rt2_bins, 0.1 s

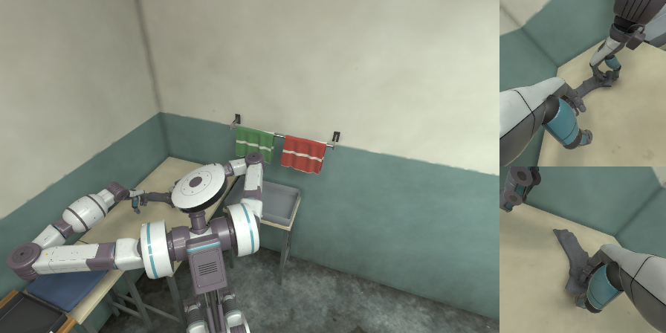R 660 97 828, 6 3 -100, 96 29 6, 27, tips 21 33 153, 30 81 154, 6 80 153. L 575 297 922, 0 0 -100, -89 46 0, 44, tips 22 -26 153, 30 -90 155, 6 -91 154. Base. Camera -735 39 2093, 77 -24 -59, -30 -95 1

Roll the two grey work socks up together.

0 128 128 128 128 128 128 212 128 128 128 128 127 128 128 127 128 128 128 128 128 128 128 160 128 128 128 128 128 128 128 128 128 128 128 128
